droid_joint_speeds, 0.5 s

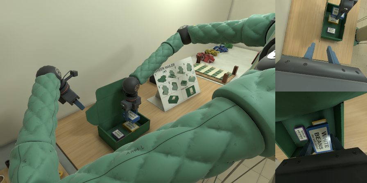R joints 76 27 -108 105 70 -71 96, 649 8 101, -1 0 -100, -21 -98 0, 57. L joints 53 49 -56 98 91 -82 -63, 782 243 266, -7 -47 -88, -98 21 -3, 40. Torso joints 874. Base. Camera 179 661 770, 47 -71 -53, -83 -56 2

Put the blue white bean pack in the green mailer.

[-0.10, -0.05, -0.05, -0.13, -0.08, 0.09, -0.03, 0.36, 0.00, 0.00, 0.00, 0.00, 0.00, 0.00, 0.00, 0.63, 0.004, 0.000, 0.000, 0.000]
